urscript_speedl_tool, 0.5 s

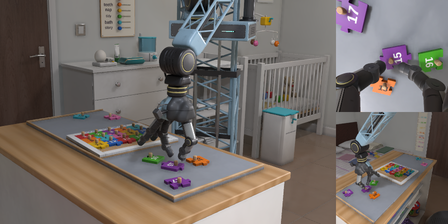R 30 418 1208, 0 100 0, -75 0 66, 22, tips 0 -24 176, 30 122 159, 0 22 178, -30 125 157. Base. Camera 480, 0 24 97, 100 -1 0

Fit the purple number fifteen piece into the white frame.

speedl(in_tool([0.001, 0.000, 0.037, 0.00, 0.00, 0.00]), a=5)
rq_move(235)
set_thumb([0.000, 0.011, 0.000])
set_index([0.000, 0.000, 0.000])
set_middle([0.000, -0.009, 0.000])
set_ring([0.000, 0.000, 0.000])
set_base([0.000, 0.000, 0.000])
